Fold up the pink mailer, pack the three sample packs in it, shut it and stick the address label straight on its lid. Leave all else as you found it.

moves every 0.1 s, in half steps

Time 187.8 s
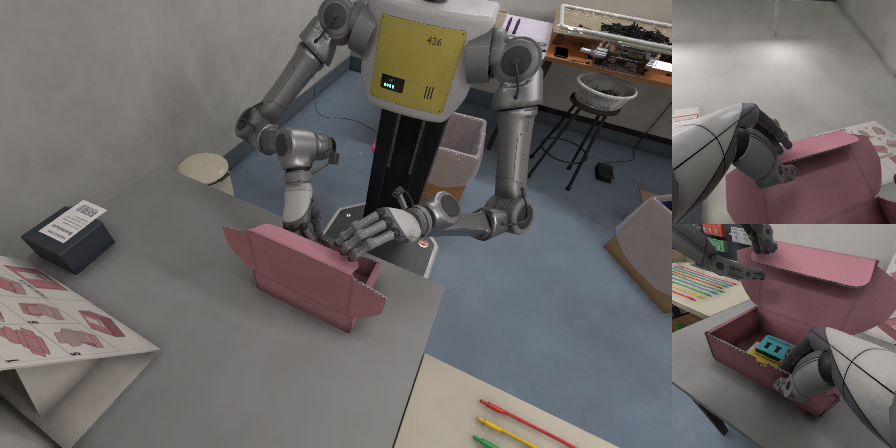C547 R502657379539591485468498405000t518544634i525559635m506557636r489554631e452647483 L515622348417541461522587544024t515469634i525429636m506429634r488431628e633660413

Rt502529486 Lm500500501r499509498
Rt502529486 Lm500500501r500506499
Rt502529486 Lr500505500
Rt502529486 L500496500504500500500t499504500i500497500m500497501r500499501
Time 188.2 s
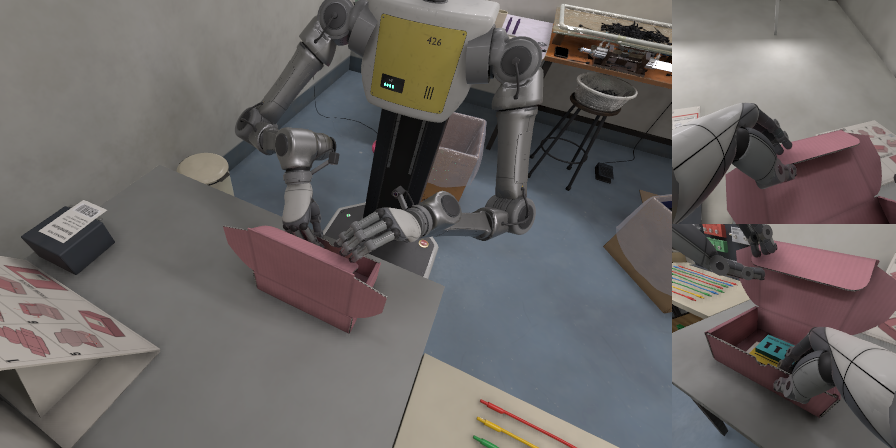C547 R502657379539591485468498405000t518544634i525559635m506557636r489554631e452647483 L515622348418541461522587545024t515469634i525429636m506429635r488435628e633660413

Rt502529486 L501484502508500498500t500501500i500499500m500499500r500500501e516476468
Rt501529486 L501468502511500495500t500503500i500498500m500497500r500497501e524456444
Rt501529486 L500454500513500494500t500503500i500497500m500497500r500495501e523440429
Rt501529486 L498448496513500494500r500493502e519436429
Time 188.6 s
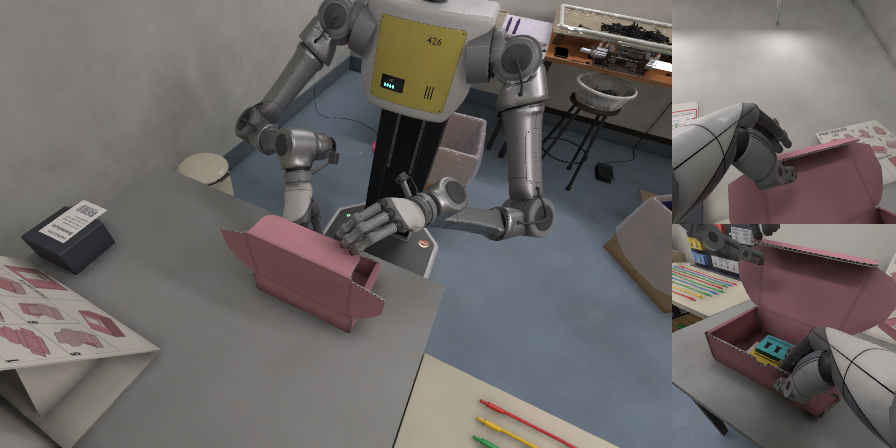C547 R502657379539591485468498405000t518544634i525559635m506557636r489554631e452647483 L515614348419547465525582551031t515473634i525426636m506425635r488430629e637651403

Rt501529486 L499448494509500496500m500498500r500492502e511438437
Rt501529486 L513450498509500496500r500494502e521440447
Rt501529486 L532450507511500495500e539438457
Rt501529486 L539458512511500495500e542446468
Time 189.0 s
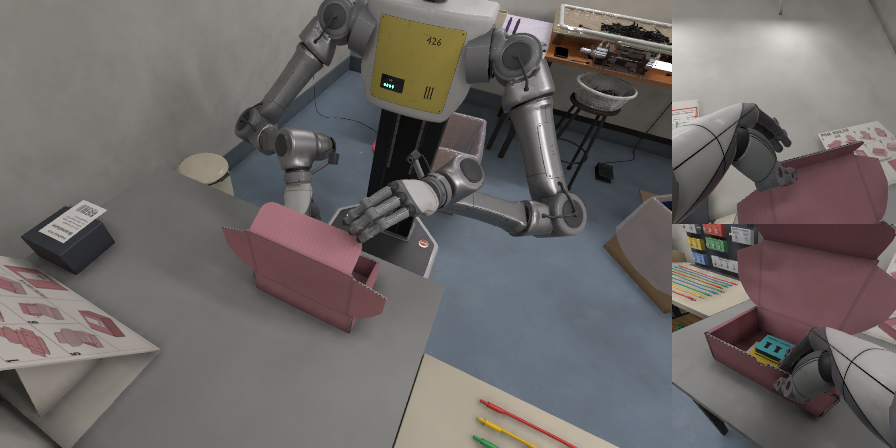C547 R502657379539591485468498405000t518544634i525559635m506557635r489554631e452647483 L519604348421552468528577558034t514474634i525424636m506424635r488423631e643638391

Rt501529486 L532470511509500496500e532460478
Rt501529486 L518482509505500496500
Rt501529486
Rt501529486
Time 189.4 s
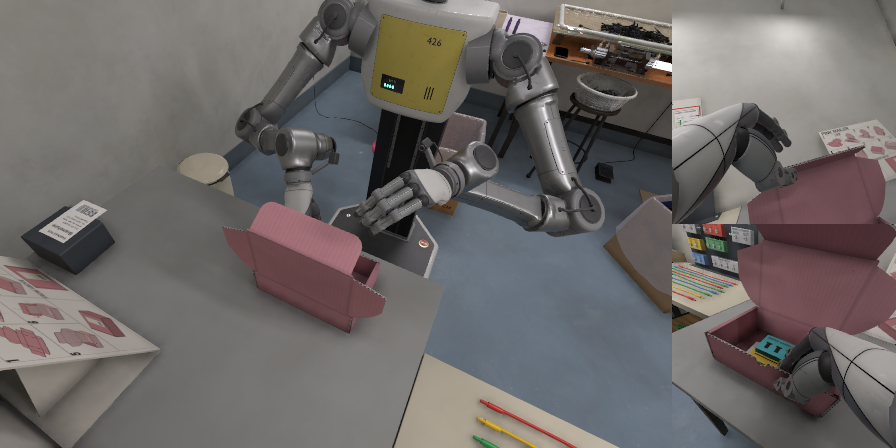C547 R502657379539591485468498405000t518544634i525559635m506557635r489554631e452647483 L523602349422555470529574560034t514474634i525424636m506424635r488423631e648632388

Rt501529486
Rt501528487i497486494m500490495 Lt500499500i500501500m500501500r500501500
Rt500514495i499493498m500495498r500498499 L504500503501502497500t500502500i500498500m500498500r500498500
R501496502t500499500i501500500m499500500r500501500 L510500502503506492500
R501492502i501501500m500501500 L518502500506510484500
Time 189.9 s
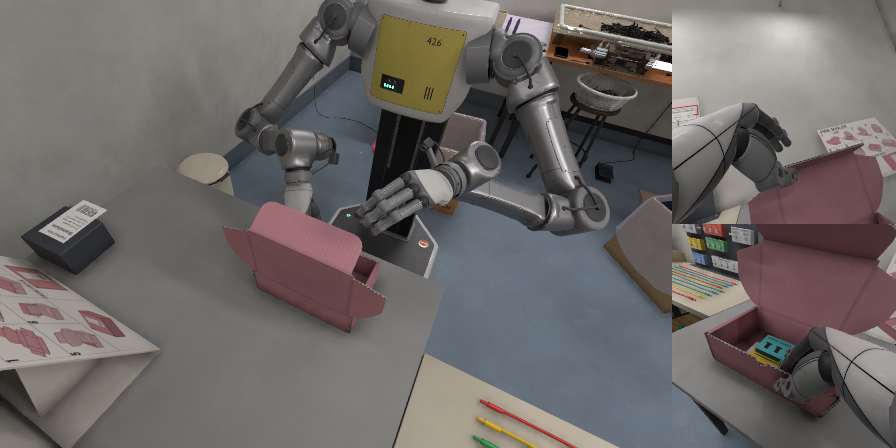C547 R502657379539591485468498405000t517543634i525559635m505557636r489555631e452647483 L524602349423557472533573560036t514475634i525423636m506423635r488422631e650629387

R501490502r500501500 L527504500506514475500m500499500
R501488502t500500499i500501500m500501500r500501500 L531506500508518470500t500501500
R499484503t500501500 L532504502509520469500
R499468503t500498500i500503500m500503500r500504500 L531504500508518467500
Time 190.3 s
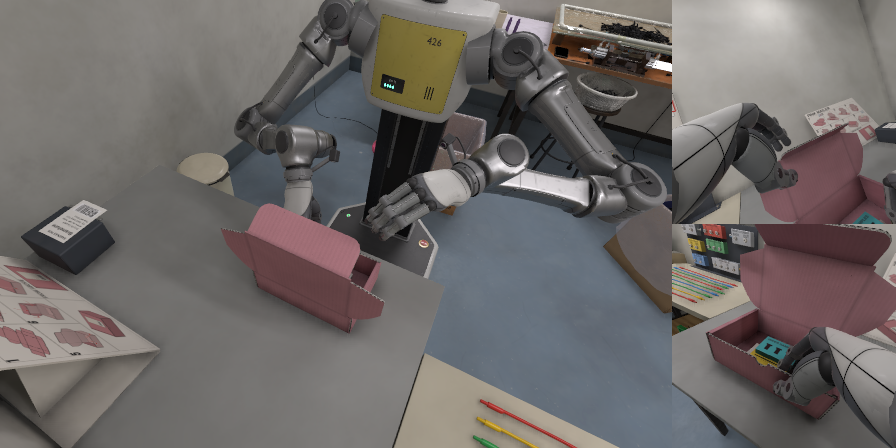C547 R503655379539591485468498405002t517542634i525561635m505558636r489556631e451646482 L529604349432571483551563559038t514476634i525422636m506422635r488421631e662606381

R497446504t499496500i500505500m500505500r500506500 L531506500508518467500
R489440505497490499500i500504500m500505500r500506500 L533506499508520467500
R479450508496476500500t499494500i500506500m501507500r500509500 L533504499509520469500
R470462512495468498500t499492500i500508500m501509499r500509500 L530504501509518469500
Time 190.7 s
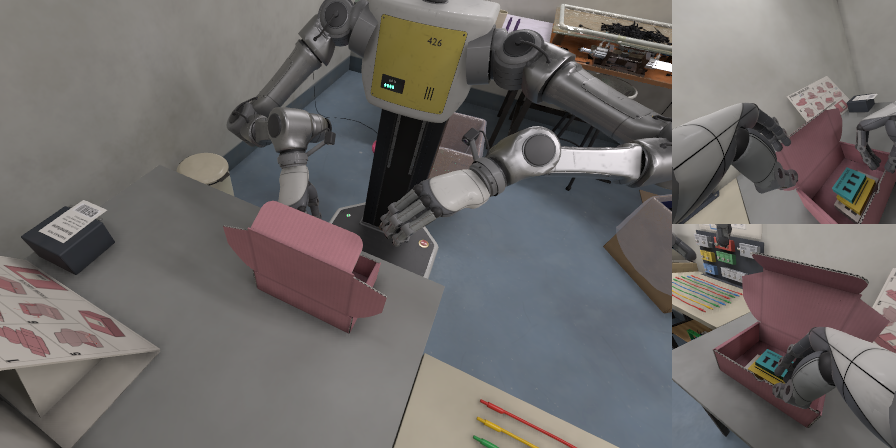C547 R500644379540591487476497403011t516537634i525566635m505564636r489563631e446640480 L538607349452588498574542552038t514477634i525422636m506422635r488421631e668580379

R465468515493464499500t498490500i500511500m501511499r500512500 L530506501508518467500
R463474516493462499500t498489500i500512500m500511500r500510500 L527506500507518468500
R462476514493460499500i500507500r500509500 L523506498503518474500
R462476514494460496500t499495500i500503500m500504500 L519506498499522480500
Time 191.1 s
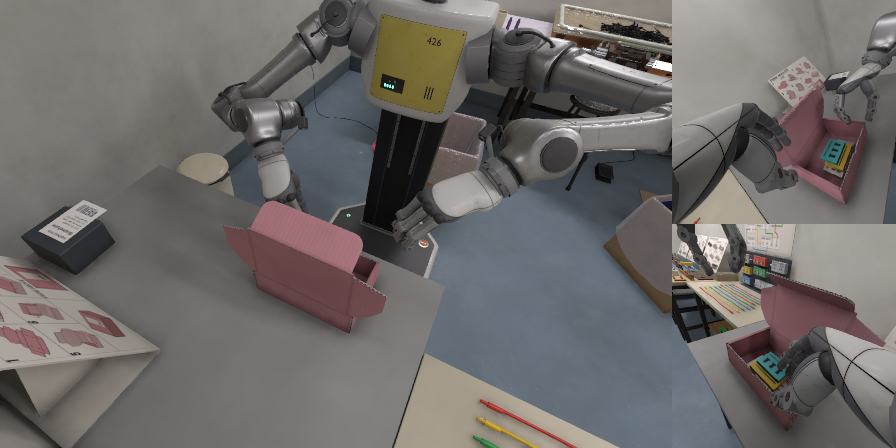C547 R493638383543590495504492400036t514525634i525579635m506577635r489576631e436631485 L545610349472596507588522543038t514477634i525422636m506422635r488421631e667563379

R462472514494462496500i500499500 L514508497495524485500
R464472513493462499500 L509508496491524491500
R464476513493462499500 L505510491488524497500
R465476510491464500500 L501510488483526502500
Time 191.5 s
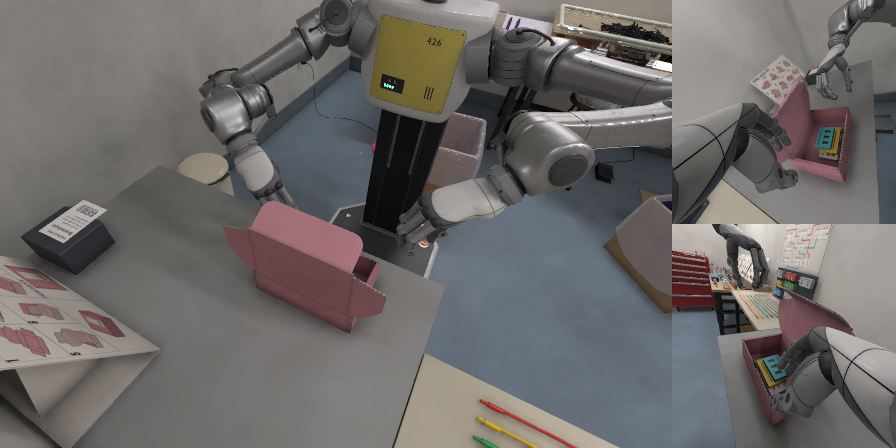C547 R485632385545590503533487406038t514523634i525578635m506578635r489579631e430621487 L547612347480598505595518525038t514477634i525422636m506422635r488421631e665561379

R469478509489464501500 L498510487481528507500
R471480505486466503500 L497510486478528510500
R473484500483468506500 L496510487478528510500
R476490496479472508500 L496510487478530510500
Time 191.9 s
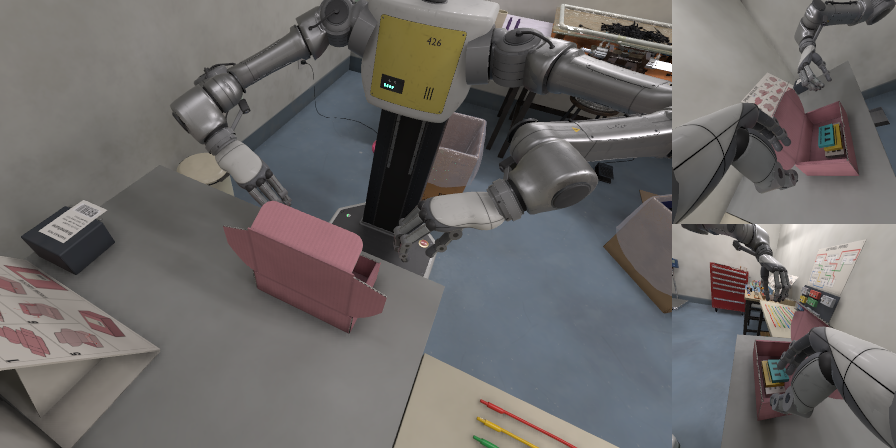C547 R479629386541591504556478420038t514523634i525578635m506578635r489579631e428617485 L546615343474596495597526500038t514477634i525422636m506422635r488421631e664565378

R479492493478474509500 L496510487478530510500e492526493
R480496492474476510500 L496510487481528511500
R481498489471476509500 L497510486481528511500
R483498488471476509500 L497512486478530510500
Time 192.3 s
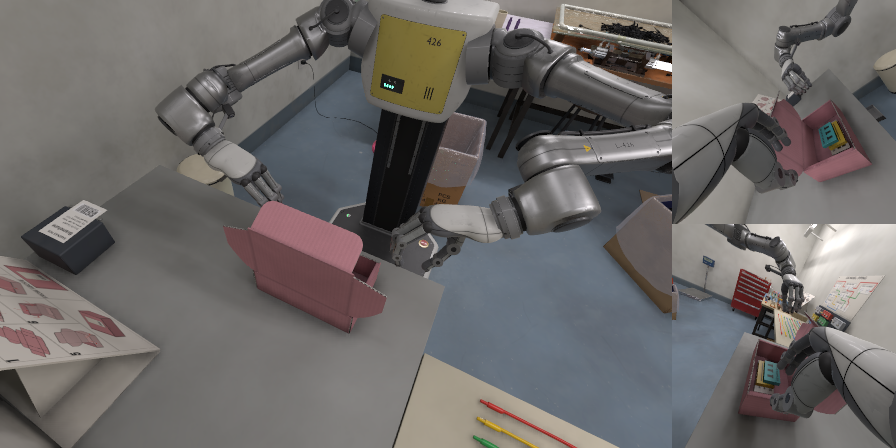C547 R474628384535593495570470435038t514523634i525578635m506578635r489579631e429617483 L545617340465593488592532478038t514477634i525422636m506422635r488421631e663571377

R483498488472476511500 L497510486478530510500
R480500487472478511500 L497512486478528510500
R480498487469478510500 L497512484478528510500
R481498489469476510500 L495512485480530510500
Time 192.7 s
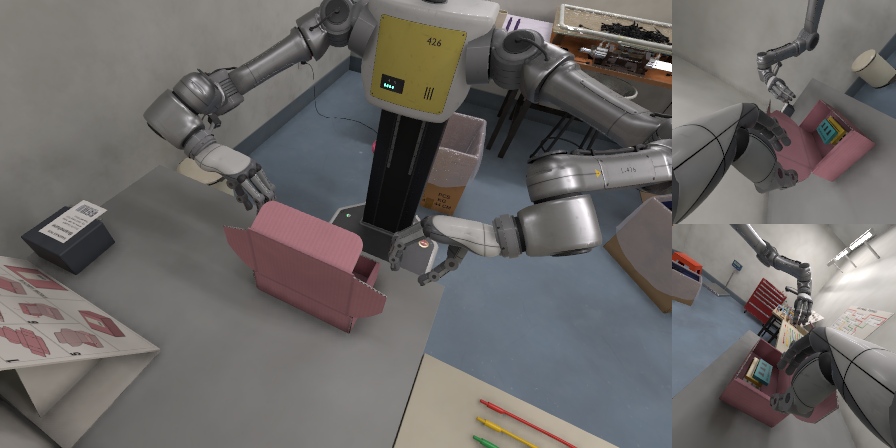C547 R469628379530593478583463459038t514523634i525578635m506578635r489579631e431619480 L543619336453586482580533450038t514477634i525422636m506422635r488421631e661581375

R481500489471476509500 L495510485480530510500
R480500487472478511500 L497510484478528510500e468534489
R480500487472478511500 L497512484478528510500e469528491
R481498489469476510500 L497510484478528510500
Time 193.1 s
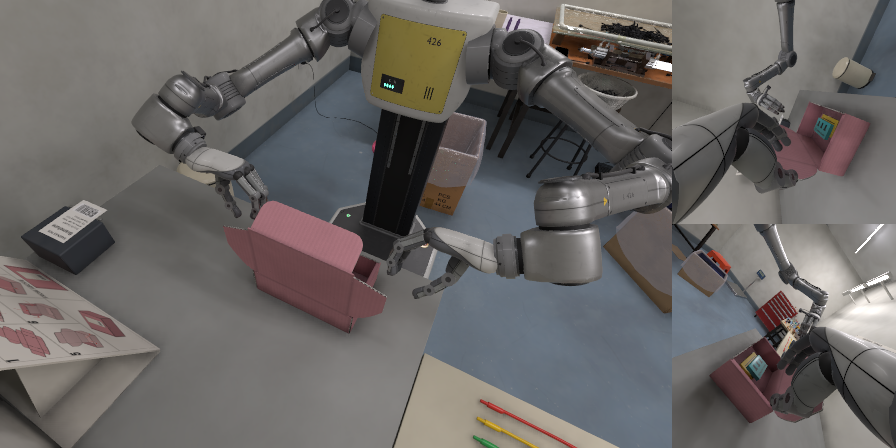C547 R465628376528588463592464483038t514523634i525578635m506578635r489579631e432619478 L542622332442579481564530429038t514477634i525422636m506422635r488421631e655589373

R481498489469476510500 L495512485480528510500
R480500487472478511500 L495512485480528510500
R480500487472478511500 L497512484478528510500
R480500487470478512500 L497510484478528510500
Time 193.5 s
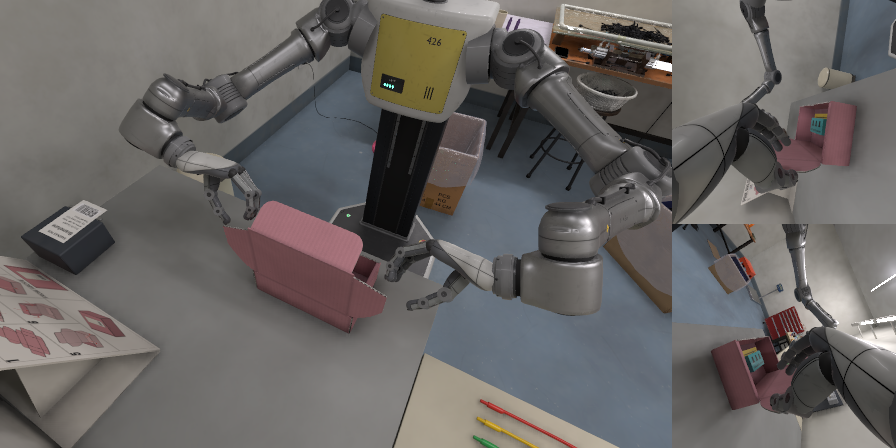C547 R460628372530581449595470508038t514523634i525578635m506578635r489579631e434619474 L541625328431570483544522413038t514477634i525422636m506422635r488421631e647595372

R480500487470476512500 L497510484479528508500
R480500487471476509500 L494510483479528508500
R480500487471478509500 L494512483478528510500
R480502487472478511500 L496510487482524509500
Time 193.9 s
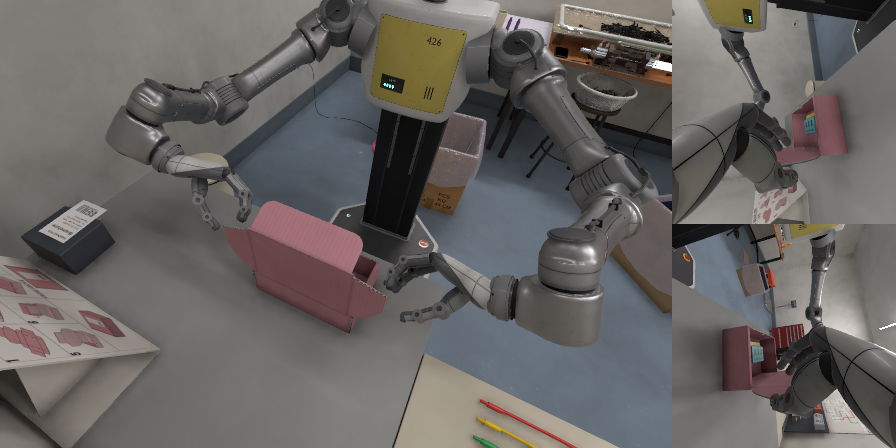C547 R456628368534570437593481530038t514523634i525578635m506578635r489579631e436618470 L539627324423562488522510403038t514477634i525422636m506422635r488421631e638597370

R480500485472478511500 L498504492487516504500
R483498488476482510500 L498500496492508502500
R490498494481486507500
R495498498489492505500 L501498502
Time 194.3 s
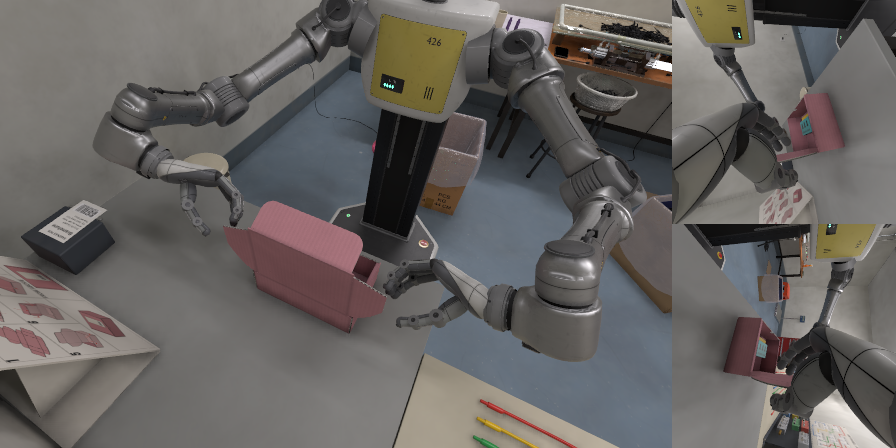C547 R453628365539561431589493544038t514523634i525578635m506578635r489579631e437616466 L538628322420559491514504401038t514477634i525422636m506422635r488421631e634597369

L502498504500500500500
Le491492495
L501498502
hold
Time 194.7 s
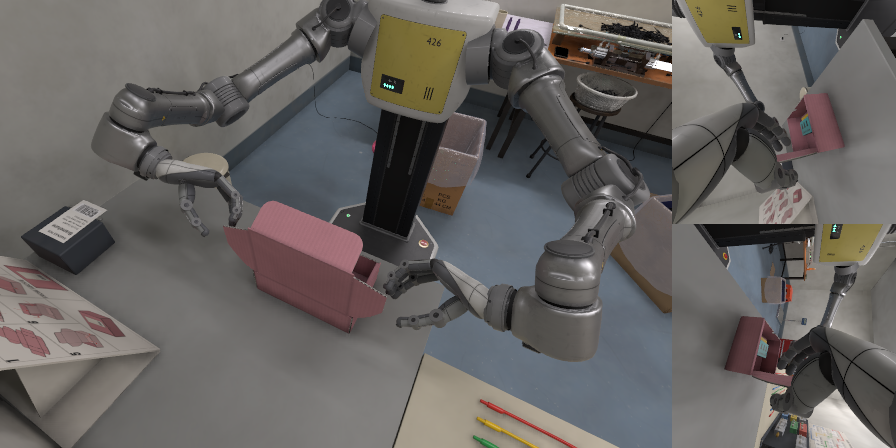C547 R452628365540559430588496547038t514523634i525578635m506578635r489579631e437616466 L538628322420559491514504401038t514477634i525422636m506422635r488421631e634596369

hold
R506500499 L494500505
R514502493 L485502510
R528506484t501504500i500497500m500497500r500496500 L471506514
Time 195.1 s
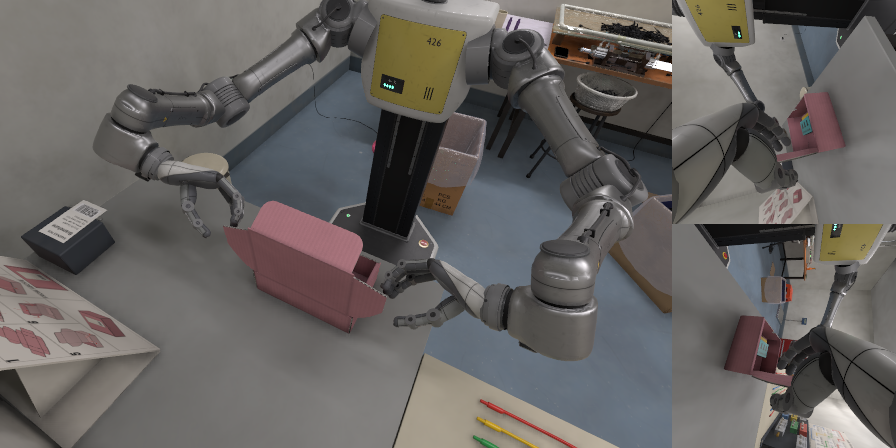C547 R453628364540560430588496547038t514523634i525578635m506578635r489579631e437616465 L537628323420559491514504401038t514477634i525422636m506422635r488421631e633597368

R539510479502498499500t501505500i500496500m500495500r500495500 L460508517502498499500t500499500i500503500m500501500r500501500
R539510479i500496500 L460508517t501495500i500506500m500504500r500504500
R531506485t500501500i500499500m500499500r500496500 L469508513t501494500m500505500r500505500
R522502491t500508498i499496499m500498499r500495500 L479504512t501494500i500507500m500505500r500505500
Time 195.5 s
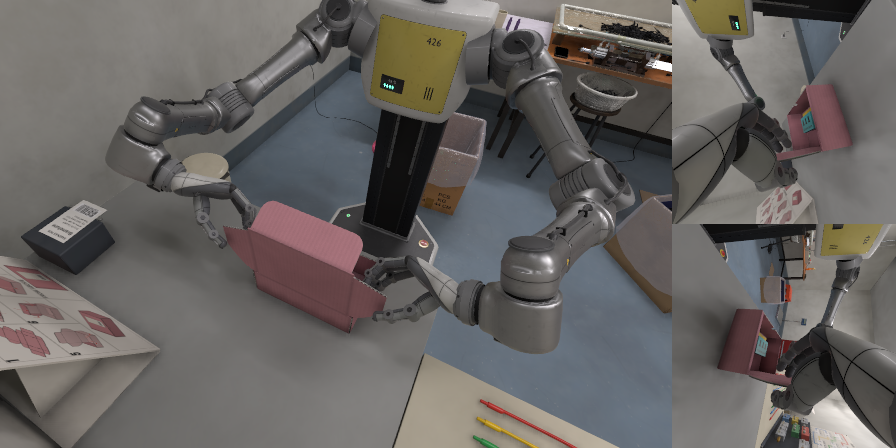C547 R461631359541560431588495547030t515528634i525574635m506574635r489574631e441618461 L528631326420560491515505401030t515473634i525427636m506425635r488424631e628599368

R515500499t500500501i500499500m500499500r500499500 L488500512500498500500t501495500i500507499m500505500r500505500
R511498504500502500500t500503500i500496500m500496500r499497500 L495500509t501496500i500507499m500505500r500505500
R509498505500504500500t500501501r499495500 L499498507499496498500t501496500i500507500m500505500r500505500
R507498505501504502500t501504500i500496500m500496500r500495500 L500498509t501496500i500505500m500505500r500505500
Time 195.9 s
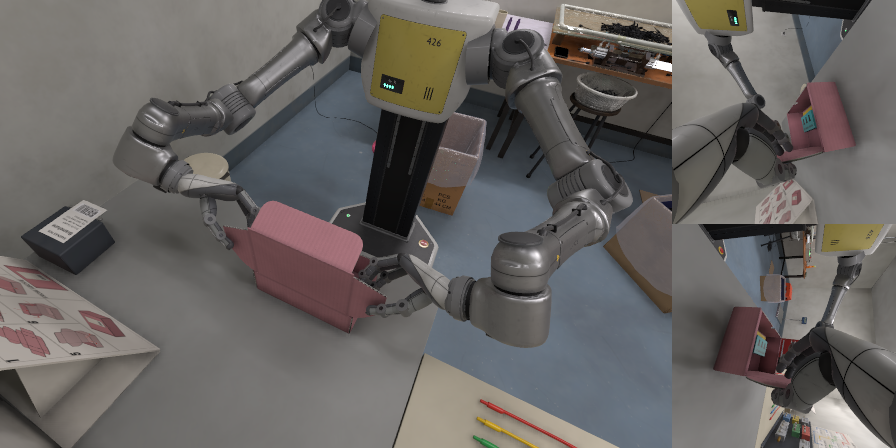C547 R463631359539560431589495546024t515531634i525571635m506571635r488569631e441619461 L527631327421561490516505401018t516468634i525435635m506431636r488431632e629600369

R505498506501504502500t500499500i500496500m500496500r500495500e496498506 L503498510500496500500t501495500i500505500m500505500r500505500
R505498506500504500500i500496500m500496500r500495500 L502496508500496500500t501495500i500506500m500505500r500506500
R506498508500504500500i500496500m500496500r500495500 L502496508500496500500t500501500i500505500m500506500r500501500
R506498508500504500500i500496500m500496500r500501500 L502498508500496500500i500505500m500506500
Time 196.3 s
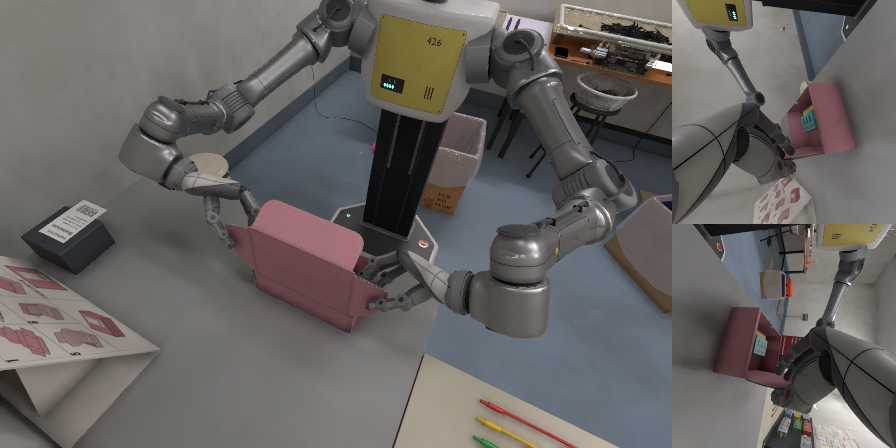C547 R464631360537561430590496543020t515529634i525566635m506566635r488564632e440620464 L527631329422561487519505402008t516464635i525442636m506437636r488435632e631600369

R505498506i500496500m500496500r500502500 L502498508m500506500
R504498505500502500500i500496500m500496500 L501496506499498498500m500506500
R504498505i500496500m500496500 L501496506t502485496i498507497m500503498r500503499
R504498505500502500500i500496500m500496500 L501498506500498500500t503472490i497513494m500505496r501504499
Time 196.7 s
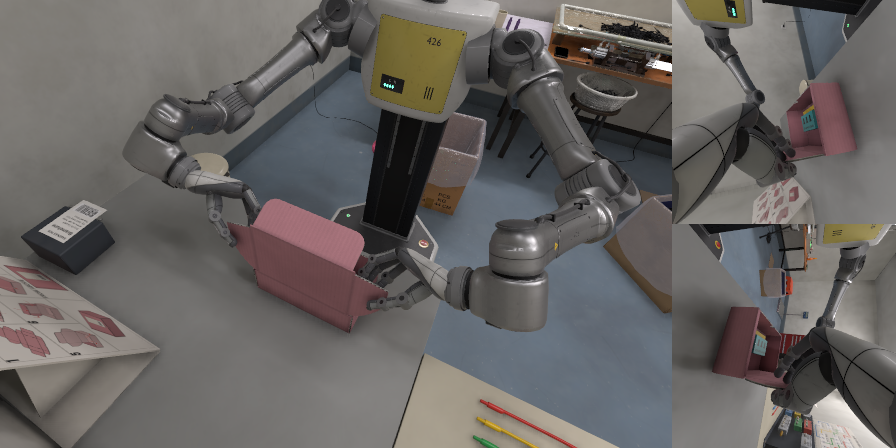C547 R465631361535561429591496542016t515529634i525561635m506561635r488565632e440621465 L527631330422562486521504402005t516466634i525446635m507442636r488435632e633600369

Ri500496500m500496500 Lt504465485i496516491m499507494r501505498
Ri500495500m500496500 Lt503471488i497514493m499510495
Rt501507499i499498499m500499499r500499500 Lt503472488m499511495r500504499
Rt502519495i498493497m500497498r500497499 Lt503472488
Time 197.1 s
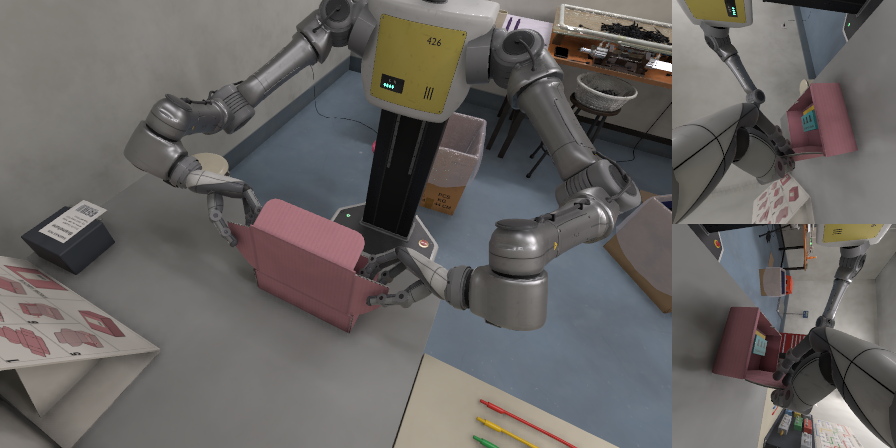C547 R465631361535561429591496541012t515529634i525556635m506558636r488565632e440621466 L527631330422562486521504402000t517460633i523447634m506441635r489437631e633600369

Rt503530490i497488494m500494496r500496498 Lt502473488i497516492
R501496502t503528489i498487494m500490495r500495498 Lt502473488r500503499
Rt502524490i498488494m499487493r500495498 Lt502472488r500503499
Rt501524490m499486493 L501498502t502472488
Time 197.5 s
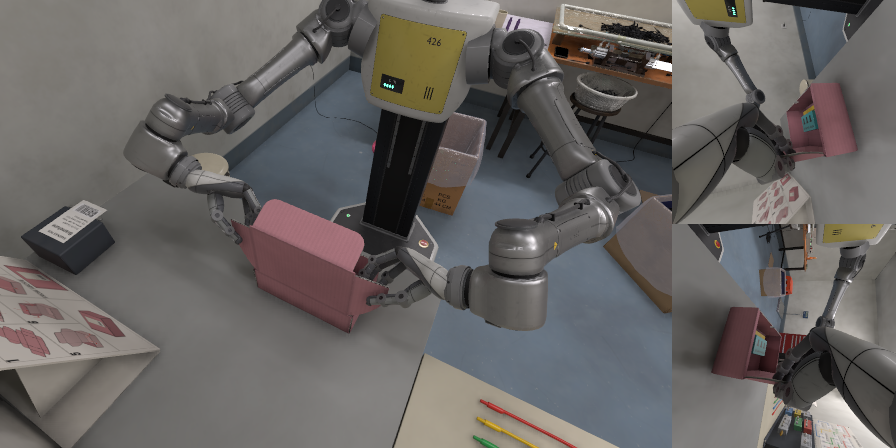C547 R465631361535561429591496541000t517539632i525552633m507559635r488563631e440621465 L527631330422562486521504402000t517460633i526448634m506442635r489438631e633600369

Rt501524490m498486493 Lt502472488i495514493
R502498504501506502500t501525490i496488495m499486494 L500498504499494498500t502472488
R505498506504512503500t501526490 L500498509498488496500t502472488e516492501
R512496510504522505500t501526489m500486493r500499500 L501496515499478494500t502473488r500503499
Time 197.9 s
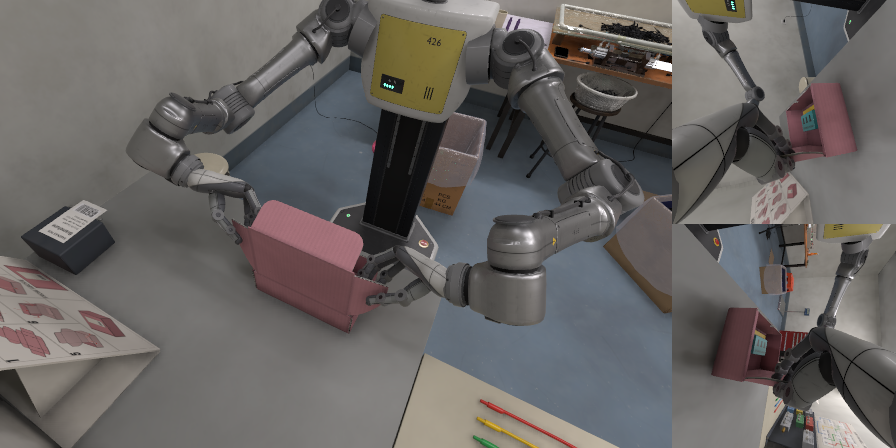C547 R466631361532562429592496538000t517538633i527550633m507556635r488561630e440622467 L527631330424563483525504403000t517460633i525448634m506442635r489438631e635599370

R517498512505530506500t501527489m498488494 L499496521498470492500t502473487i496516492
R520498510507534505500t502527489 L496496524499466494500t502473488
R522498509506536504500t502527489r500499500 L496496524501464493500t502473488
R524498508505536502500t502527488i494489494 L493498523501464493500t502473488m500508495
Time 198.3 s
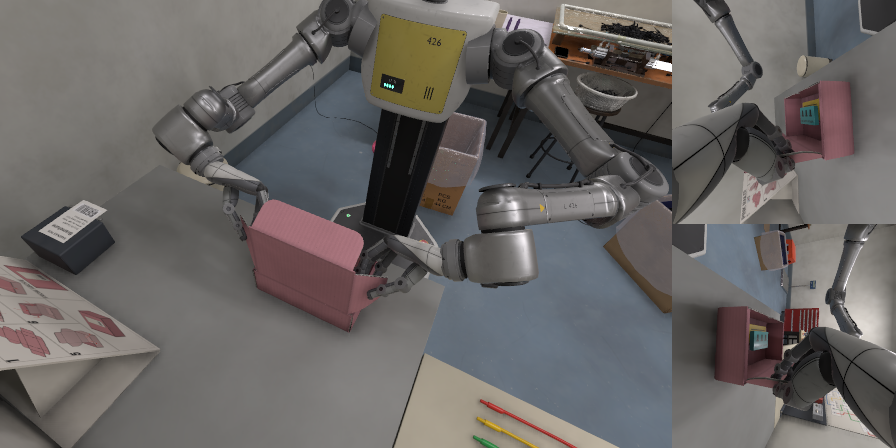C547 R469631363511567427599499514000t517538633i527549633m505555635r488560630e438627474 L526631333435567465548501412000t517460633i524448634m506443635r489440630e645596371

R523498507505534502500t501527489r500499500 L489498523502466495500t502472488
R524498504505534502500t501527489 L486498522502466495500t501472488e513468498
R522498500504534500500t501526489i498486493r500499500 L485498520502466495500t501472488m499507497
R521496498504534500500t501526489 L485498520505466496500t501473488m499506497r500502500
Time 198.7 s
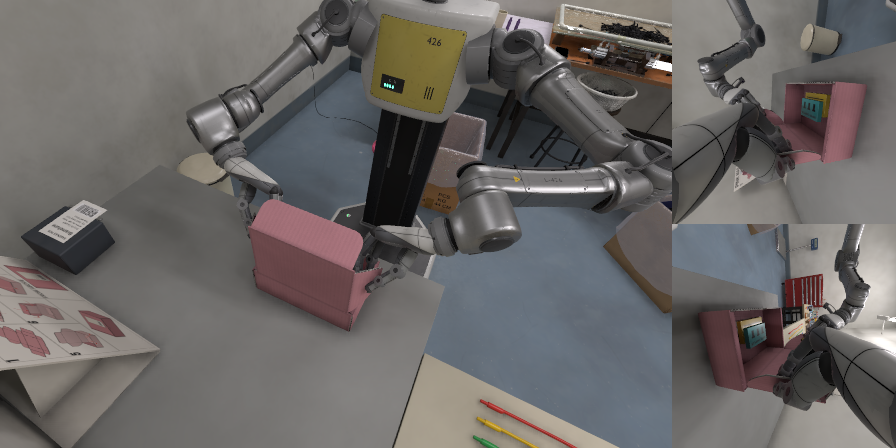C547 R472631363491571430599500488000t517538633i522552634m505554634r488559630e440631476 L525631336449571451569499428000t517460633i524447634m507444634r489441630e648589371

R521498498504536500500t500526489m501491495r500499500 L484498521505466497500t501473488
R523500498502536499500t500526489 L483500519502464499500t501473488
R523500498500534500500t500526489m501492495r500499500 L485502519498466501500t501473488r500502500
R523504502495532503500t500526489i496485492m500493496 L487504520494468505500t501473488
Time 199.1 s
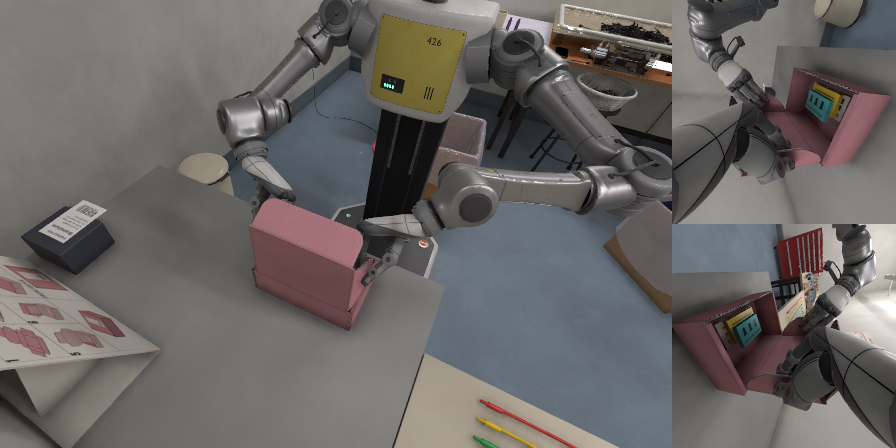C547 R475631363476572435594500465000t517538633i524552634m506553634r488558630e445635475 L523631339463573442584500446000t517460633i524447635m507445634r489442630e647595371

R521508506489528505500t500526489r500499500 L489508523490472507500t501473488
R520514513481518507500t500526489m498494497 L496514524483482511500t501473488i496517491m499504498r500502499
R519520520473508513500t500526489r500499500 L503520525474492515500t500474488
R516524523470502517500t499526489 L510526526469496515500t500474488
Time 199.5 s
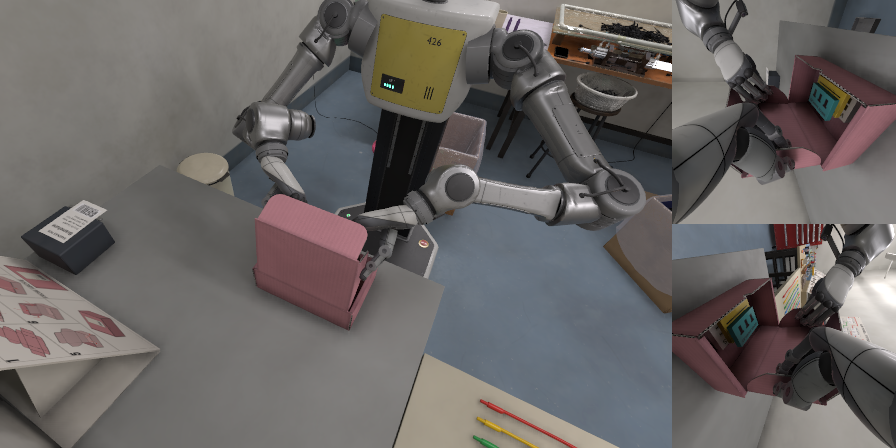C547 R479633365461561432586498449000t517538633i525551634m506552634r488557630e452646480 L522633343468562428592502461000t517460633i525447635m506445634r489444630e647612377

R513528523468498518500t499526489r500499500 L510528524467500514500t500474488
R510530522468496518500t499526489 L508532521467502514500t500474488
R510532520469496519500t499526489i495484491r500499500 L510534520467504514500t500474488
R508532516469494519500t499526489 L508534516467504514500t500474489
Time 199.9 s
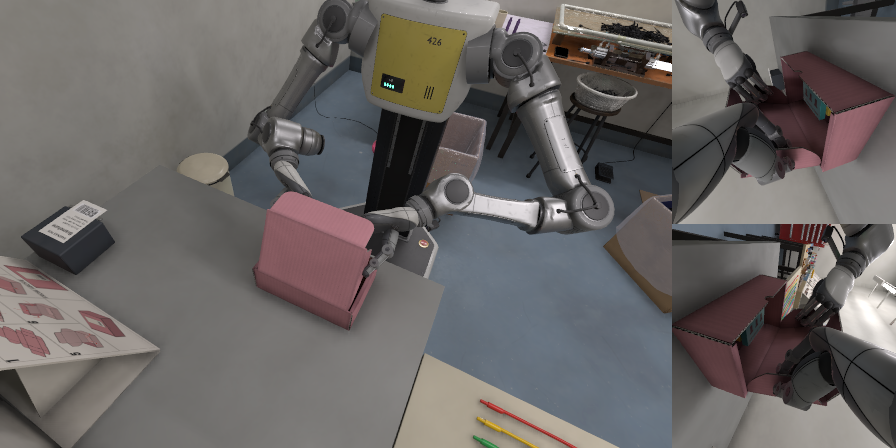C547 R481637369455538419587497451000t517538633i525551634m505552634r488556630e459657494 L524637348461539416591503459000t517460633i525447635m506445633r489444630e651631389

R507534514472494520500t499526489r500499500 L507536514466506512500t500474489m500503499
R504534513475492521500t499526489 L510536511466508508500t500474489
R503532512477488522500t499526489r500499500 L508536507469510504500t500474489
R502526508483490519500t498526489i496483491 L504530505476508501500t499474489
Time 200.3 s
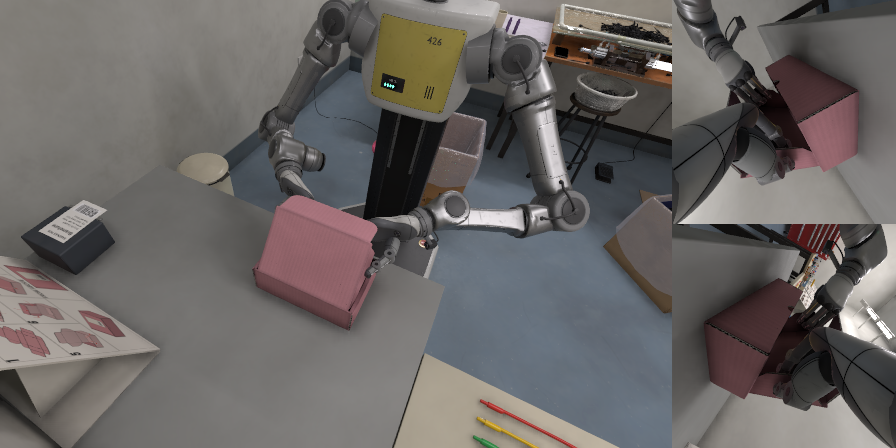C547 R482642372456517412590500456000t517538633i524552634m505552634r488555630e463661506 L526641350455517412589500454000t517460633i525447635m506445634r489444630e653645403

R499518507489492514500t498526489m501495497r500499500 L504522503482506500500t499474489m500502499
R500508504495496509500t498526489 L503514501491504500500t499474489
Rt498525489i496482490m500496497r500499500 Lt499474489i495518491
Rt498525490m499496498r500499500 Lt499474489
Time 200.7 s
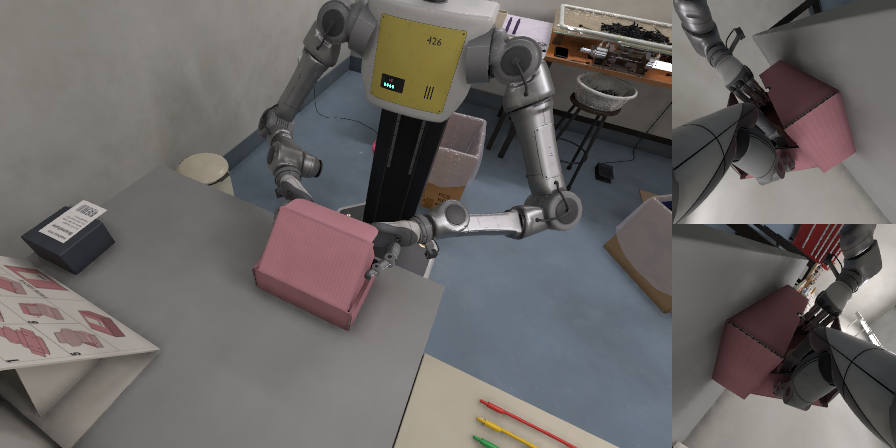C547 R482644373459507409591505459000t517539633i524552634m507552634r488554630e463661510 L526644351451507413587495451000t517460633i525447635m506446634r489445629e654648407

Rt497525490 Lt499474489
Rt497525490r500499500 L500506500t499474489
Rt497525490 Lt499474489i495518490m500501499
Rt497525490r500499500 Lt499479492i496515493
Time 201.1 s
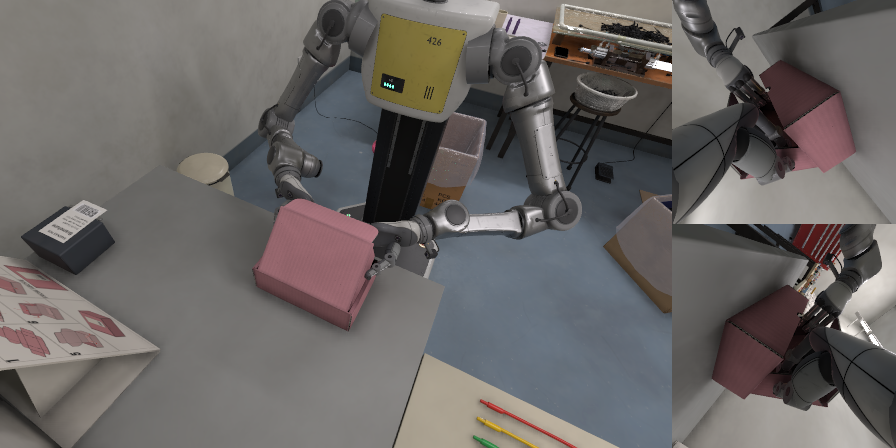C547 R482644373459507409591505459000t517538633i525552634m506552634r488553630e463661510 L526644351451506413587495451000t517460633i524447635m506445634r489445629e654648407

Rt497525490r500499500 Lt499492498i498506498m500501500
Rt497525490 L501504502t500501500i501500500m500500501
Rt497525490i495482490r500499500 Li504500500m500499500r500499500
Rt497525490 Li502499500r500498500
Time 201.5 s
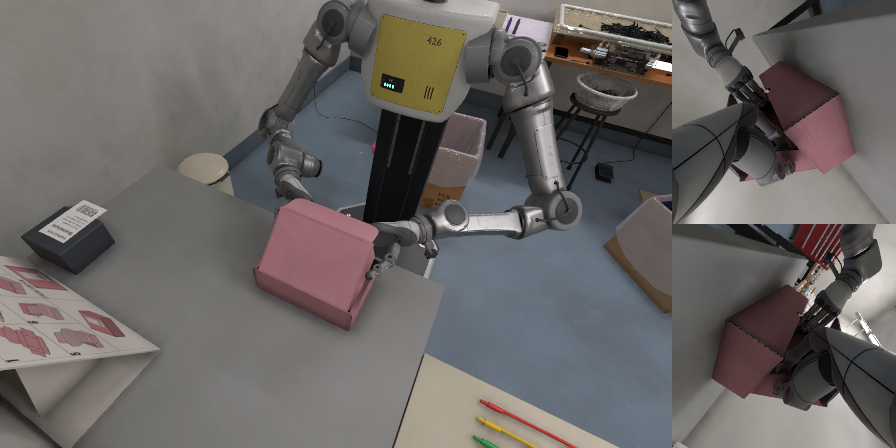C547 R482644373459507409591504459000t517538633i525552634m506552634r488552630e463661510 L526644351451507413587495451001t516463634i524446635m506445634r489445629e654648407

R502502499t496525490r500498499 Lt500499500i501498500m500498500
Rt496525490 Lt500501499i501497500m500497500r500497500
Rt496525490 Lt499505499i500491500m500491500r500492501
Rt496525490 Lt498510500i500485501m500487501r500490501
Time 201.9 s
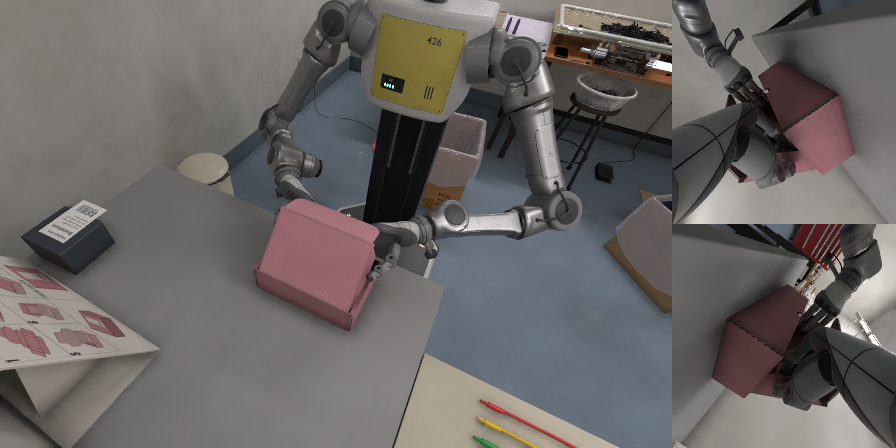C547 R482644373459507409591505459000t517538633i524552634m506552634r488552630e463661510 L526645351451507413587495451010t516466633i525440635m506439634r489439630e654648407

Rt496525490 Li500487500r500489502
Rt496525489i496482489m500496498 Lt499504501i500492500
Rt496525489 Lt500499501m500498501r500496501
Rt495525489m500497498 Lt500497500
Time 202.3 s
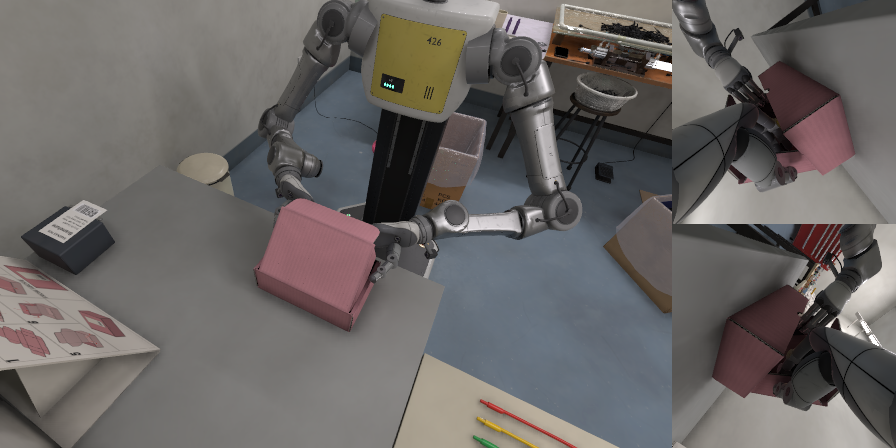C547 R482644373459507409591505459000t517538633i523552633m506552634r488552630e463661509 L526645351451507413587495451026t515472634i525430635m506430635r489430631e654648407

Rt495525490 Lt500497500m500499500
Rt495525490 L502498504
Rt495525490i497481490 L503498505
Rt494525490 L504498509t500501500i500498500m500498500r500497500
Rt494525490 L513498523t499504500i500496500m500496500r500495500
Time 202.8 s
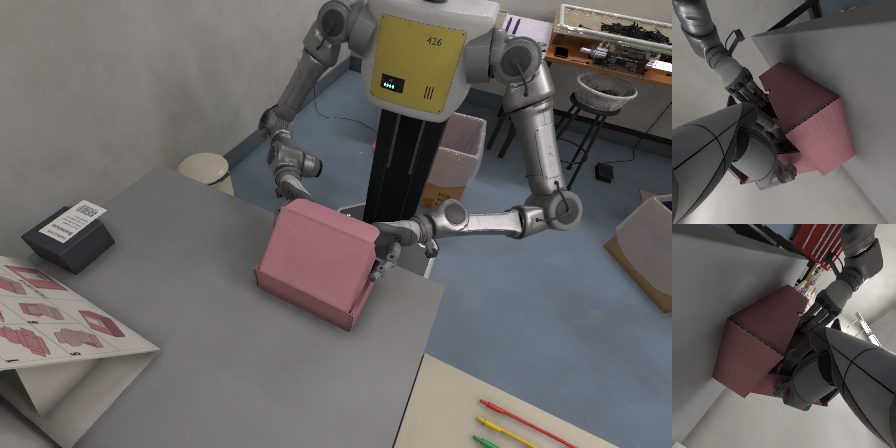C547 R482644373459507409591505459000t517538633i523552634m506552634r488552630e463661509 L527644352451507413587495451024t515470634i525429635m506429635r489429631e655648407

Rt494525490m500497499 L524496540
Rt494525490 L532494551
Rt494525490 L539492552503500501500
Rt493525490 L556490533510496502500
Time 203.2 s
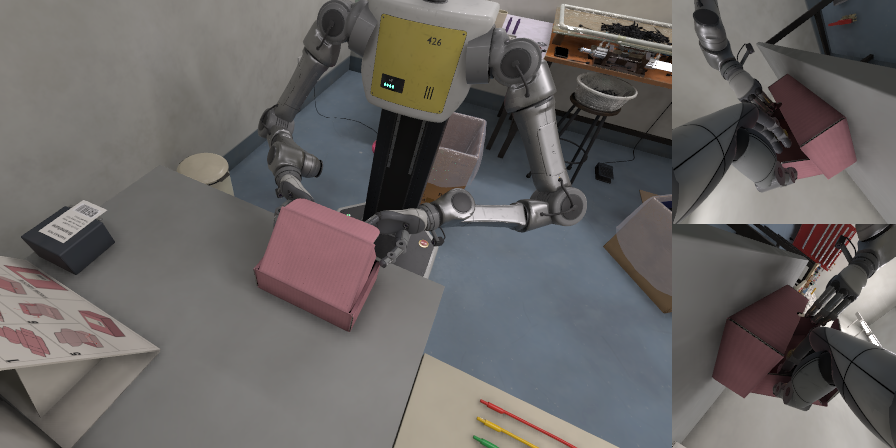C547 R482644373459507409591505459000t517538633i523551634m506552634r488552630e463661509 L533644361451508413587496451031t515473634i525426635m506426635r489425631e662649413

Rt493525490 L575488508517490503500
Rt493525490i497481489 L578482491521486503500
Rt493525490r501498499 L570476484526484503500t500501500i499498500m500498500r500499500
Rt493525490m500498499 L544468481529482504500t499505500i499495500m500495500r500495500
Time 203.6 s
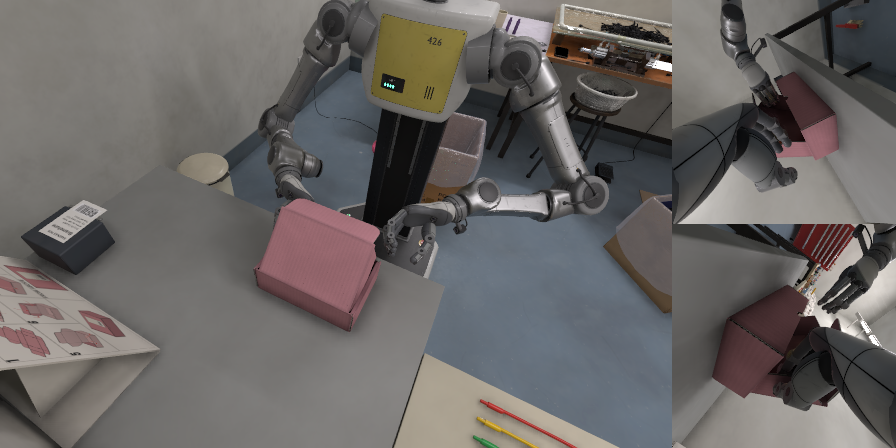C547 R482644373459507409591505459000t517538633i523551634m506552634r489552630e463661509 L550641361459522411591505459032t515474634i525425635m506425635r489424631e675642416

Rt492525490 L518460482530482503500t499508500i500492500m500492500r500492500
Rt492525490r500498499 L499454485530482503500t498510500i500490500m500490500r500490500
Rt492525490 L489454487530480503500t498511500i500489500m500489500r500489500
R498502501t492525490 L485452487530480503500t499509500i500491500m500491500r500491500
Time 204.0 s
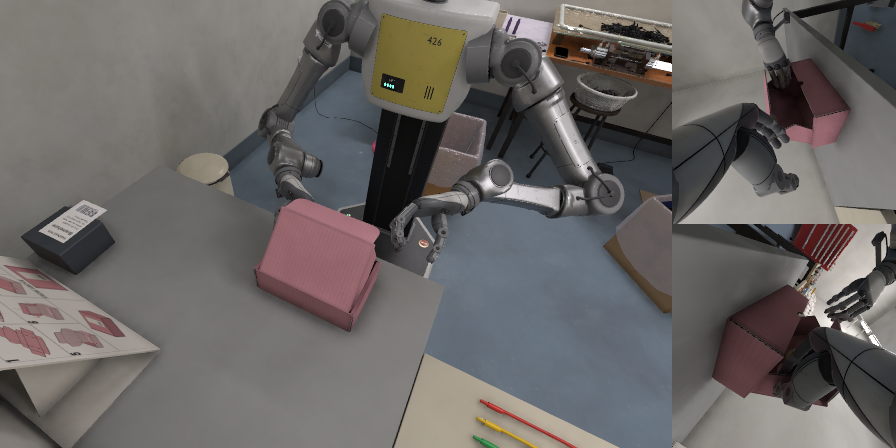C547 R482644373459507409591505459000t517538633i523551634m506552634r489552630e463661509 L552633357470541414595515474053t513484634i525414635m506414635r489414632e673636407

Rt492524490 L485450487530482503500
Rt492524490 L487450486533482504500
Rt492524490 L487450486533482504500
Rt492524490 L486450485530482503500
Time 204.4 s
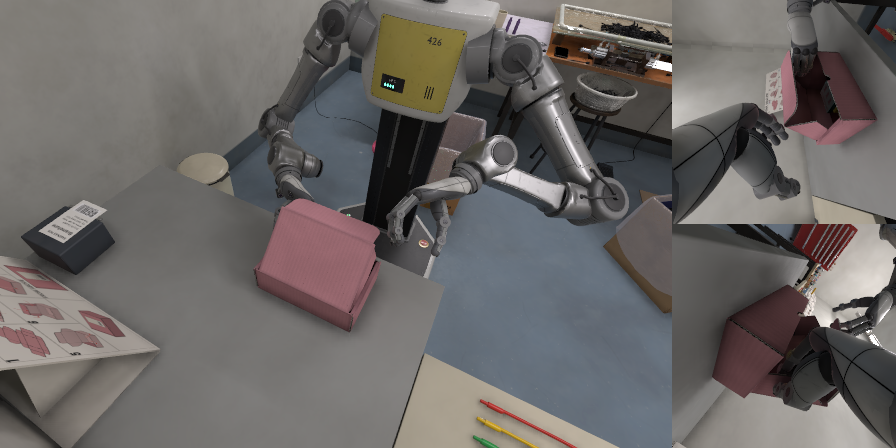C547 R482644373459507409591505459000t517538633i523551634m506552634r489552630e463661509 L549623353480561423597522492064t512489634i525409635m506409635r489408632e664629394

Rt492524490 L485452487530482503500
Rt492524490 L479458493530482503500
Rt492524490 L470466499531482505500
Rt492524490m500499499 L461474506531482505500
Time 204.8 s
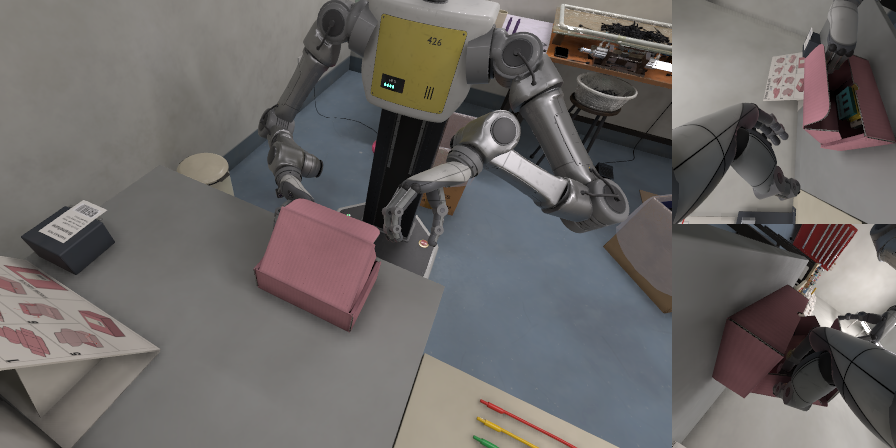C547 R482644373459507409591505459000t517538633i523551634m506552634r489552630e463661509 L545615352488577437596524511064t512489634i525409635m506409635r489408631e652623384

Rt492524490i496481489 L452482512530482503500
Rt492524490 L443490521530484503500
Rt492524490 L437496526530484503500
Rt492524490 L436500529530482503500
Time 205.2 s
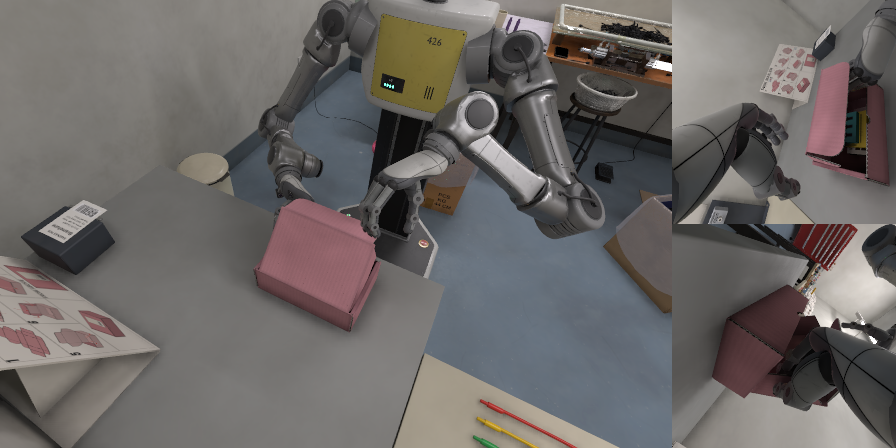C547 R482644373459507409591505459000t517538633i524551634m506553634r489552630e463662509 L533614356493590456593521529064t512489634i525409635m506409635r489408631e633621377

Rt492524490m500499500 L434500530530482503500
Rt492524490 L434500530531482505500
Rt492524490 L435500527529482506500
Rt492524490 L437502526529484504500
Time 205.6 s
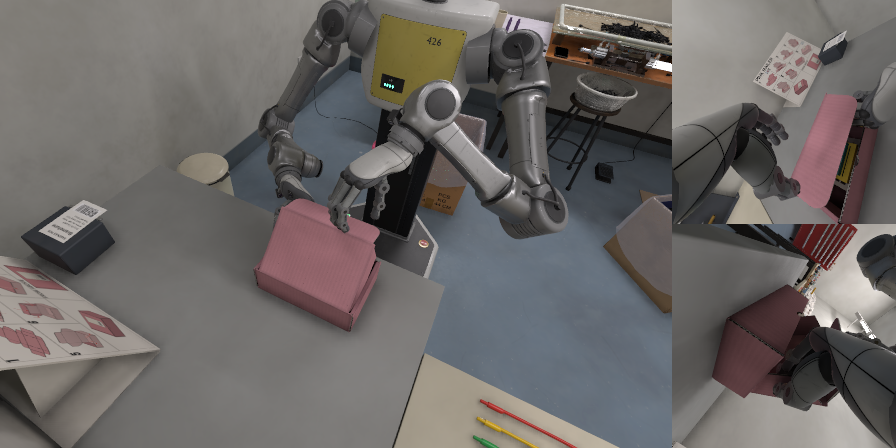C547 R482644373459507409591505459000t517538633i524551634m506553634r489552630e463662509 L520615362495597475588516544064t512489634i525409635m506409635r489408631e613621376

Rt492524490 L442502526529484504500
Rt492524490 L452500521524486504500
Rt492524490r500497499 L469500515515490504500
Rt492524490 L486500509507496501500
